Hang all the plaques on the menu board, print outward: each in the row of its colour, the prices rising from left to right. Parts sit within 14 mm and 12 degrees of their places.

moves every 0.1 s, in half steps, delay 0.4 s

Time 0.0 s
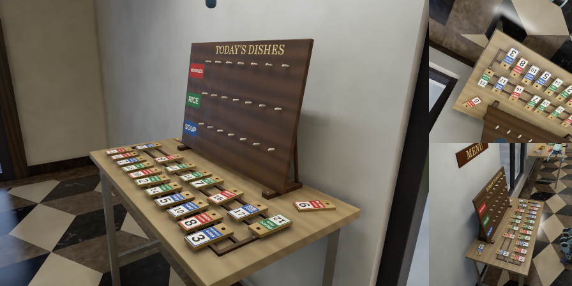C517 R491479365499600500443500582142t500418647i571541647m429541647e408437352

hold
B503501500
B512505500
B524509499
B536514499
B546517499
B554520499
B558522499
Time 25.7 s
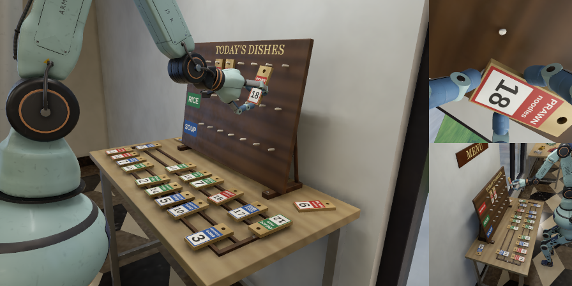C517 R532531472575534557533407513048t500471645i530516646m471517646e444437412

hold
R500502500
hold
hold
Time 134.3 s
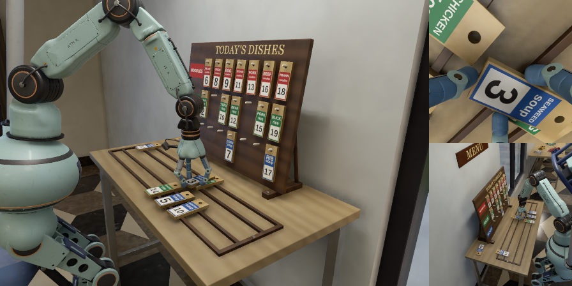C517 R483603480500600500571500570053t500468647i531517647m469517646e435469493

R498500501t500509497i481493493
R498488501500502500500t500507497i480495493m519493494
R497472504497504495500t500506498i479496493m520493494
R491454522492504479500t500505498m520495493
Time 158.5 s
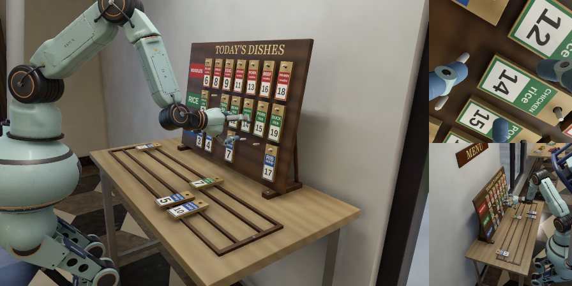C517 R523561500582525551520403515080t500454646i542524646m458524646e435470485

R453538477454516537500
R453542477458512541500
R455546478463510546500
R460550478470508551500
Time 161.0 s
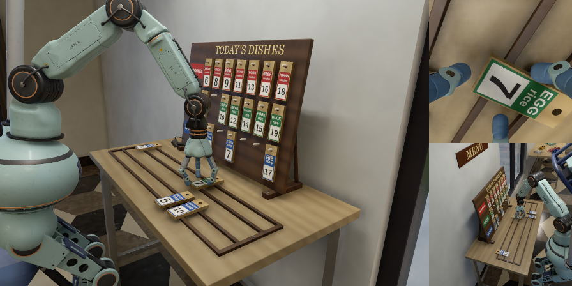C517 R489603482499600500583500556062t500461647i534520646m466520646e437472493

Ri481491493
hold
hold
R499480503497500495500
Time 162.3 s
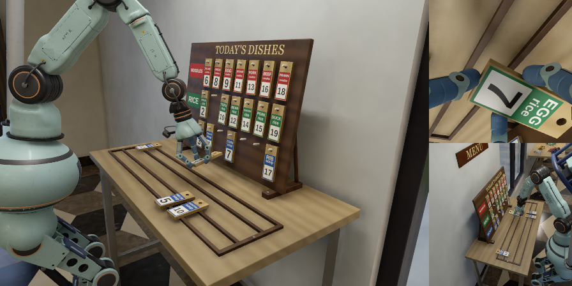C517 R488589490528596493579481558048t500470645i529515646m471515645e423457501

R492452578533490463500
R497456578537488466500
R502460580542488468500
R506464580546486470500
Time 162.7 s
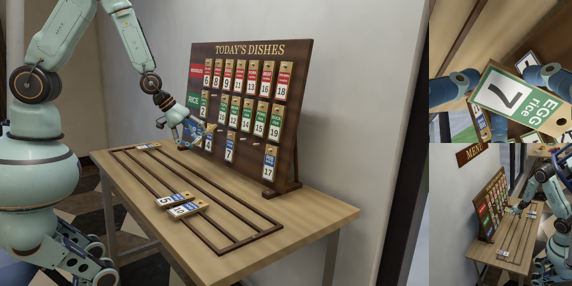C517 R486574509563578507561445557048t500470645i529515646m471515645e411448506

R514470578547484474500
R519476573547484478500
R522488554539488485500
R522496529524492490500
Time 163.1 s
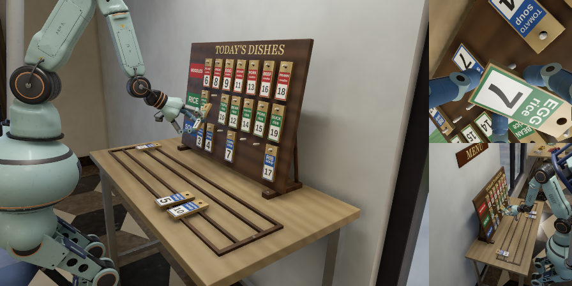C517 R486564527578554531541419541048t500471645i529516646m471516646e409447508

R513500513513496494500
hold
R502502499
Ri480493493
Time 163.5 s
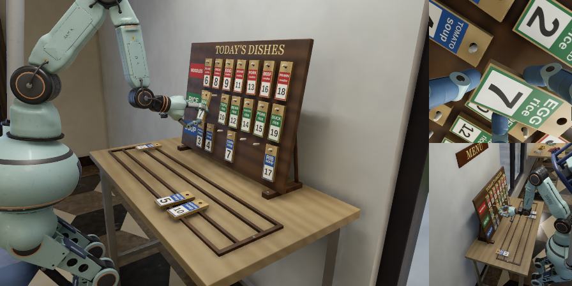C517 R489559540580533550526406520048t500471645i529516646m471516646e418454510

hold
hold
R507502505
R515504512502498499500
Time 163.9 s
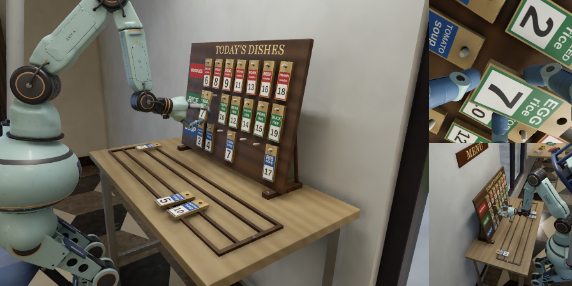C517 R491559542580528553523404515048t500471645i529516646m471516646e422457511

R521504516
R524504517
R522504513
R517502512t500509497i480493493m520493493
R510500506
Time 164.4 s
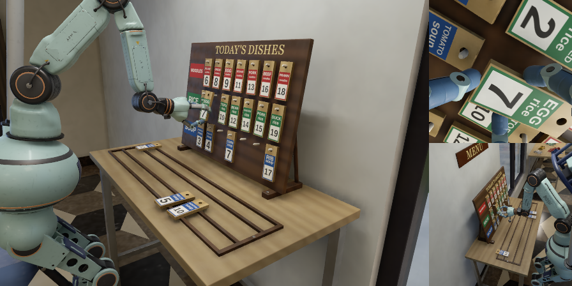C517 R493559543580527553523404514048t500471645i529516646m471516646e423458511

R504500503
hold
hold
Rt500505498i490497497m510496497
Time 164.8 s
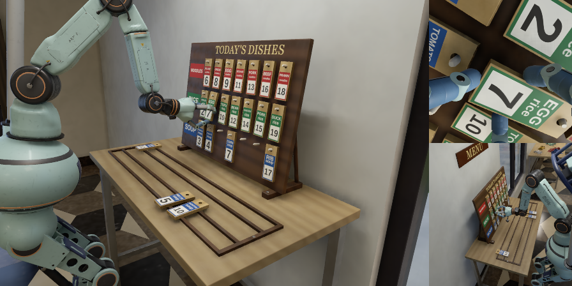C517 R497560546580527554523404514048t500471645i529516646m471516646e424460512

R497500499t500499500i499500500m501500500
R496500497t500498500i502501500m498501500
R493498495t500496500i503502500m497502500
R477496485499502503500t500488501i509505500m491505500
R456496480496504509500t500482501i515509500m485509500
R422502492490504525500i511507500m489507500
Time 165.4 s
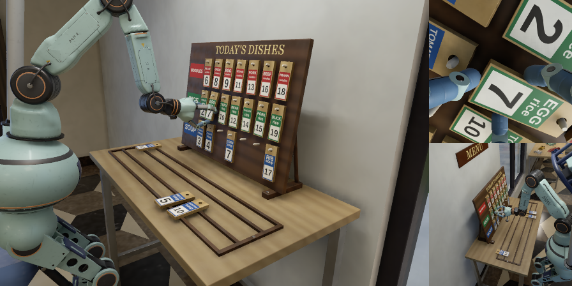C517 R498560547580527554523404514049t500470645i530517646m470516646e424460513

R396514512485502541500i506504500m494504500
R386524531481500547500
R388534545481496547500
R392540557480494548500t500499500
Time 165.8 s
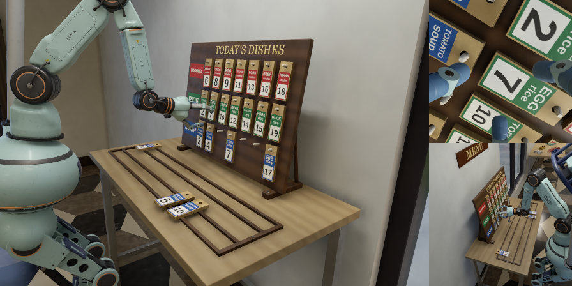C517 R490560543579532552528405516075t500456646i540523646m460522646e421457512

R396542561479492547500
R399544566476490546500
R401548570473490545500
R404552571471492544500
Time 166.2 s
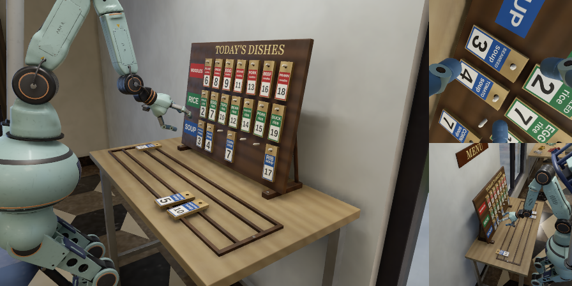C517 R466566551563563546557423527084t500451646i543525646m456525646e403445514

R408554571470492542500
R415556567470492538500
R426554562469494531500
R430560557467496528500
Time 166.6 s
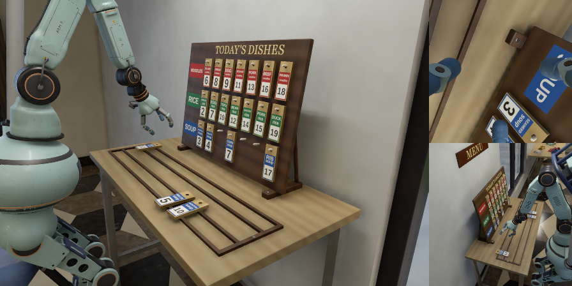C517 R444577564536586535576451543084t500450646i543525646m456525646e395443519

R442560549470500524500
R466546530478502518500
R486528512487502511500
R496514502
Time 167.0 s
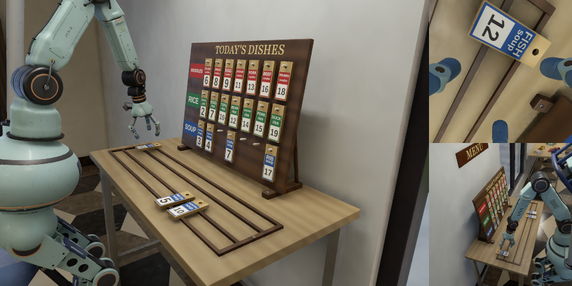C517 R428587575513598517582479553084t500450646i543525646m456525646e397449532

hold
R501500502500500500500
hold
R500500500
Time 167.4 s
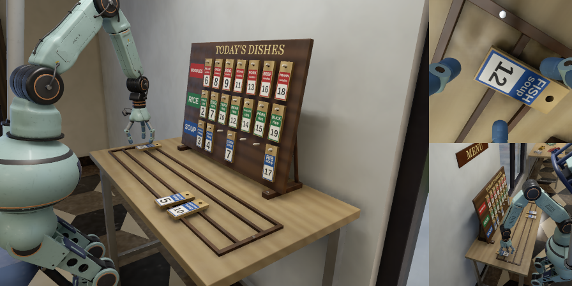C517 R419597582500600499584501554084t500450646i543525646m456525646e400458545

R500504500t500506500i495497500m506497500
R502520499t500512500i489494500m511494500
R503536501t500512500
R501538502t500512500i490494500m510494500
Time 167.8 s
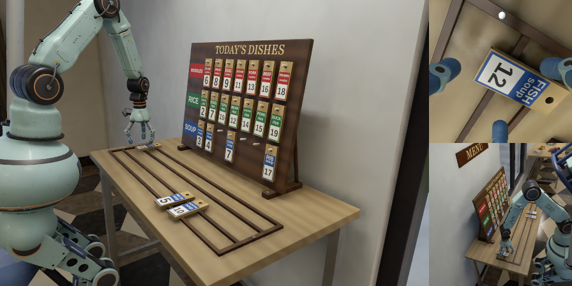C517 R419597582500600499584501554084t500450646i543525646m456525646e400459546

R501530502i493496500
R500520500t500504499i494497499m506497499
R500510500t500500501i500501500m500501500
R500506500t500505499i493496498m507497498
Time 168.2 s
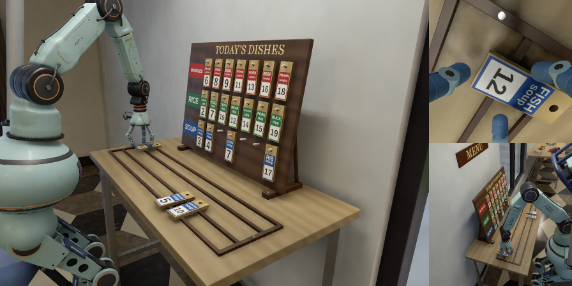C517 R420603582500600499584501554063t500461646i535520646m466520646e402461548

Rt500511497i486492496m514492496
Rt500515495i480489493m520489493
R500500500
hold
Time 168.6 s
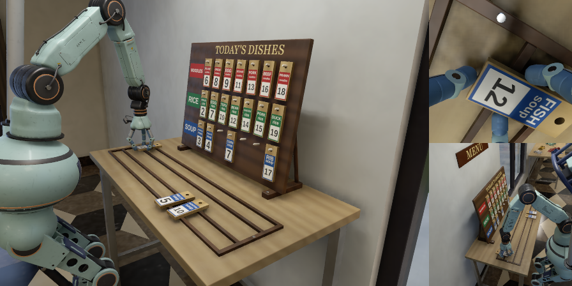C517 R420606582500600499584501554054t500466646i531518646m469517646e403465551

hold
R504478496504498498500m519492493
R512456485508498494500
R540446451513502487500
R570452420520506481500
R586462403521508478500i480492493
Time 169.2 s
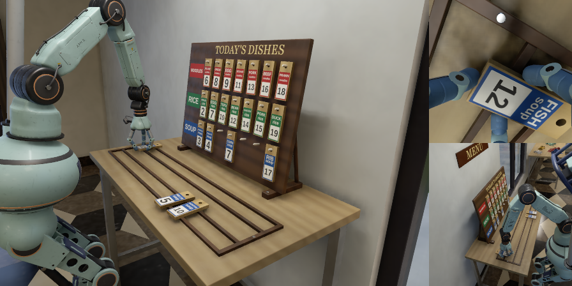C517 R420606582500600499584501554048t500470646i529515646m471515646e403465551

R589474401519510479500
R587482405517510480500
R587484409514512479500
R587486409514512479500
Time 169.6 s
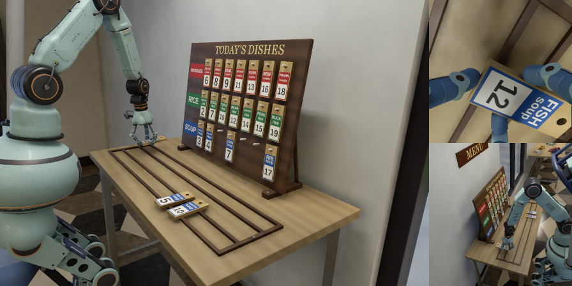C517 R428597573509599509584488553048t500470645i529515646m471516646e402455539

R587490409514512479500
R586494412513512478500
R586494412513512478500i480493493m520492493
R586496412514510475500
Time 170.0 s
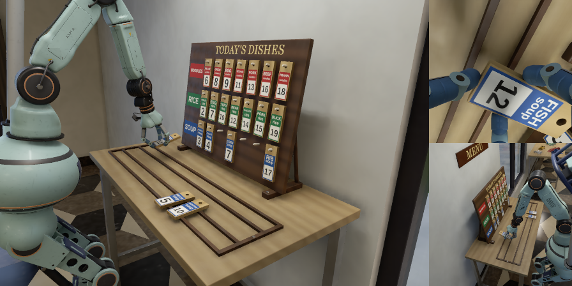C517 R447592553524595521584469543048t500470645i529516646m471516646e407451525

R584498413514510475500
R586500412514508475500
R587500414513506473500
R588502413514504470500
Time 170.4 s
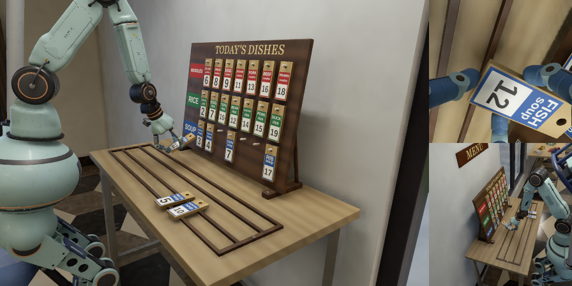C517 R463591536539588528582454533048t500470645i529516646m471516646e416453514

R587502414513502469500
R588504413512500467500
R590504417512498465500t500510497i479493493m521493493
R588506422511494463500
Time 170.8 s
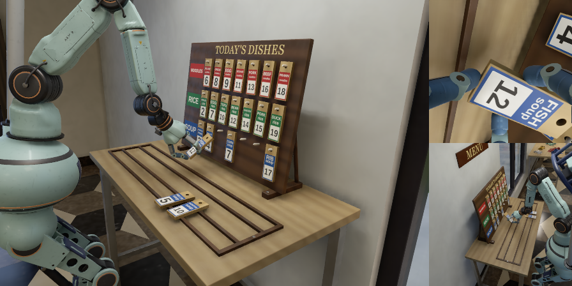C517 R482590518555576534574436523048t500470645i529516646m471516646e426460501

R588508426510492462500
R588508435509490460500
R581508448507488461500
R559508470503488470500
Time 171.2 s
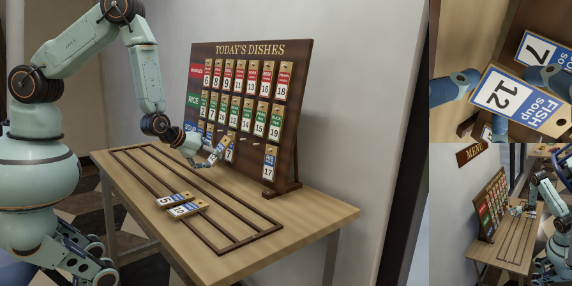C517 R504590497573555541555417515048t500471645i529516646m471516646e437472485

R538506492501492479500
R519502502500496491500
Rt500509497i478494492m522493492
hold
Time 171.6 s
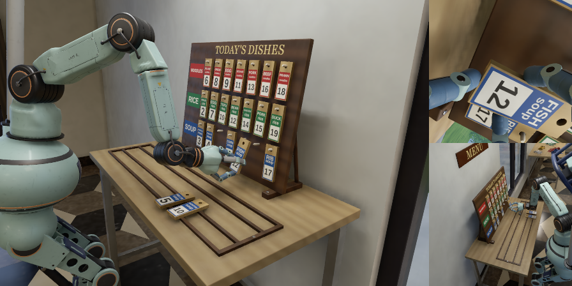C517 R522591483581530550528405512048t500471645i529516646m471516646e445491471

hold
R508504507501500497500
R515506512503500496500
R521506516
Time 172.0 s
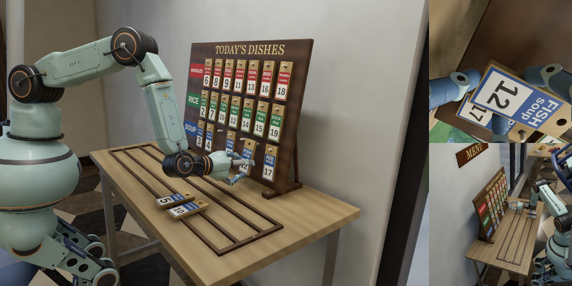C517 R528591482581523554519403513048t500471645i529516646m471516646e447498469

R522504518
R521504516
R520502512
R511502508
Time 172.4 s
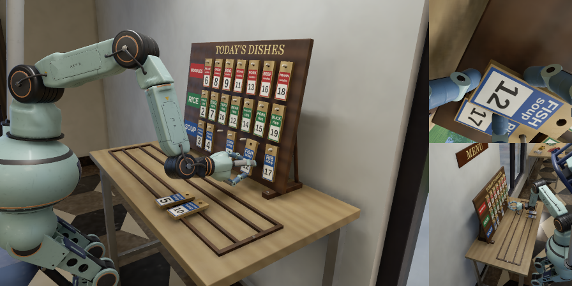C517 R529592483581521554518402512048t500471645i529517646m471516646e447500470

hold
hold
Rt500508498m522494492
Rt500506498i484494494m516494494
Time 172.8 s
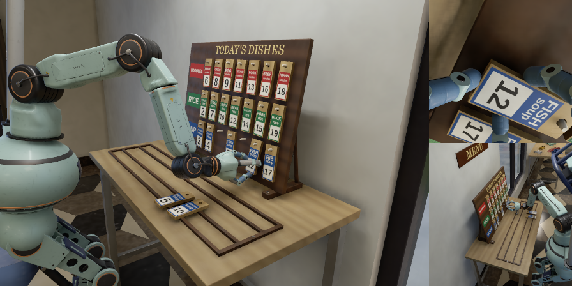C517 R534592486581521554517402512048t500471645i529517646m471516646e449502472

R499500498t500502500i494498499m506498499
Rt500499500i501501500m499500500
R496500497t500497500i503502500m498502500
R494498496t500495500i504503500m496503500
R483496488t500481500i515509500m486509500
R470494481496504502500i513508500
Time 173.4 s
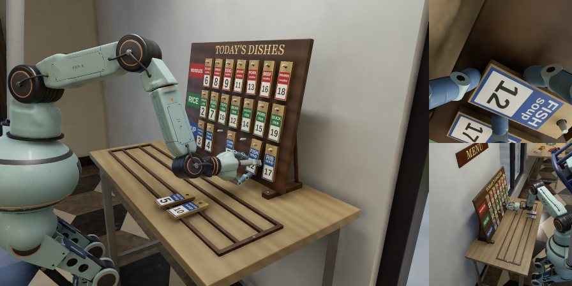C517 R534593487582521554517402512049t500470646i529517646m470517646e449502473

R462492474479512508500t500487500i509505500m491505500
R458490470462522517500
R451488464453524522500
R447488462450522525500
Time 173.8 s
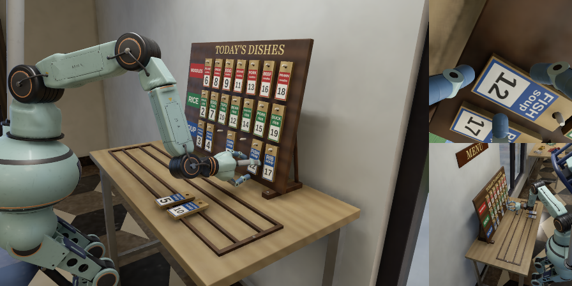C517 R531592485582521554518402512070t500459646i538522647m462521647e448501472

R447490457447518529500
R447492457448516531500
R444492454450512534500t500499500
R442494451452510538500
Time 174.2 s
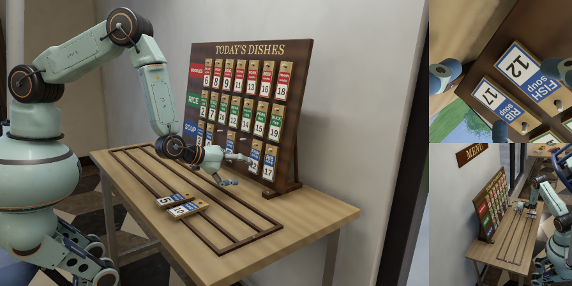C517 R522591477584544532532412534084t500451646i543525646m456525646e443486475

R442494446457508539500
R443496444463508543500
R440498443472508547500
R442500442480508550500
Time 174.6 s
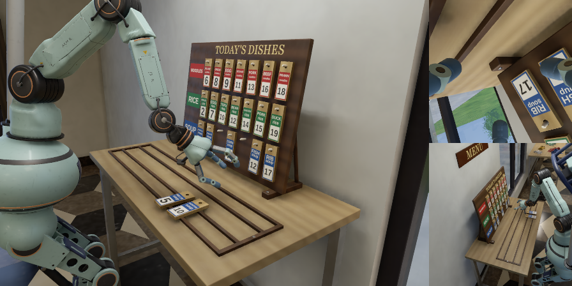C517 R509589466573568503554440558084t500450646i543525646m456525646e434469482

R455500451491506540500
R468502462499504530500
R475502468503502523500
R474502471505502522500
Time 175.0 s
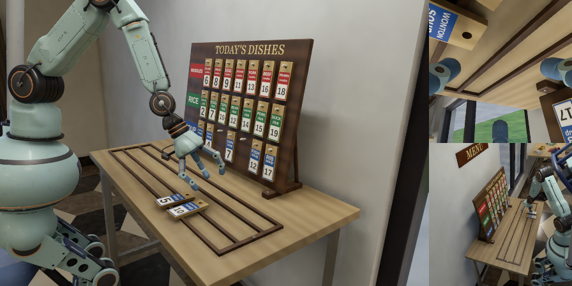C517 R495589454547586482571475565084t500450646i543525646m456525646e427461485

R470508466506504526500
R458520452519506533500
R455530446527504536500
R470532462527502527500
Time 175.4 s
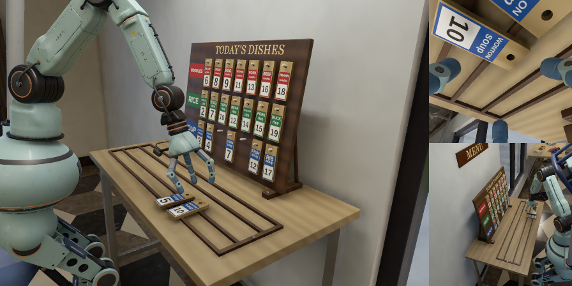C517 R488590447529593480576490564084t500450646i543525646m456525646e426460483

R485526483520500517500
R494514496
hold
R500500500500500500500
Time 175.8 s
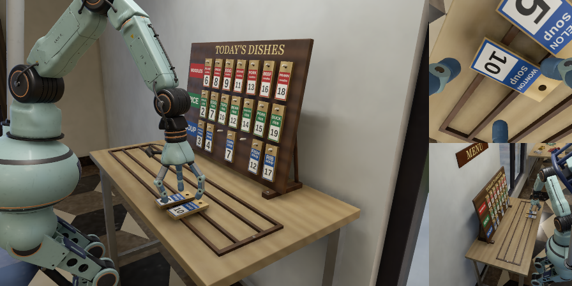C517 R478595437505600494579500561084t500450646i543525646m456525646e428464474

hold
hold
R502520499t500508500i493496500m508496500
R500538500t500512500i490494500m511494500
R500540500t500512500i490494500
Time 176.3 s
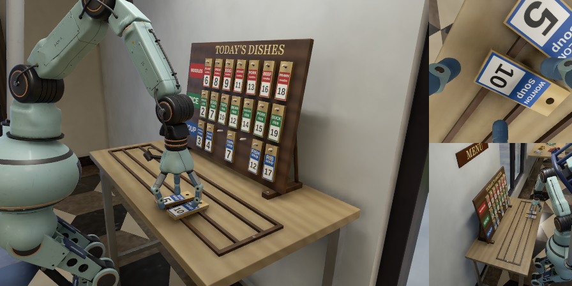C517 R477597437500600501579500561084t500450646i543525646m456525646e431469469

R500530500t500511500i490494500m510494500
R500520500t500504500i496498500m503498500
R500510500t500504500i494497499m507496499
R500506500t500509498i488493496m513493496
